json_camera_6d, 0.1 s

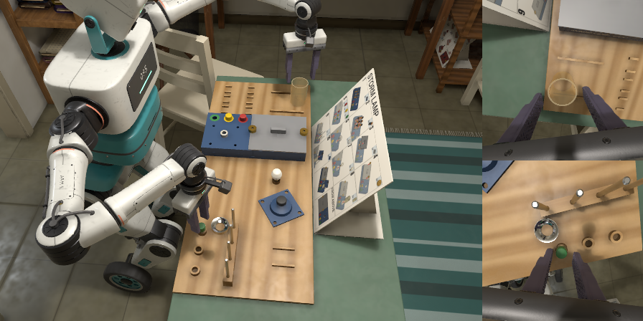R -111 166 1141, 2 64 77, -46 68 -56, 37. L 204 -289 1445, 2 64 77, -98 15 -10, 75. Base. Camera 1049, -2 -64 -77
{"right": {"position": [-0.111, 0.166, 1.141], "rotation": [0.885, 0.346, -0.310, -0.465, 0.684, -0.562], "gripper": 0.037}, "left": {"position": [0.204, -0.289, 1.445], "rotation": [0.178, 0.752, -0.635, -0.984, 0.148, -0.100], "gripper": 0.075}, "base": [0.000, 0.000, 0.000]}

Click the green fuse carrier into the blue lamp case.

{"right": {"position": [-0.111, 0.168, 1.145], "rotation": [0.886, 0.346, -0.309, -0.464, 0.683, -0.564], "gripper": 0.037}, "left": {"position": [0.204, -0.289, 1.445], "rotation": [0.178, 0.752, -0.635, -0.984, 0.148, -0.100], "gripper": 0.075}, "base": [0.000, 0.000, 0.000]}
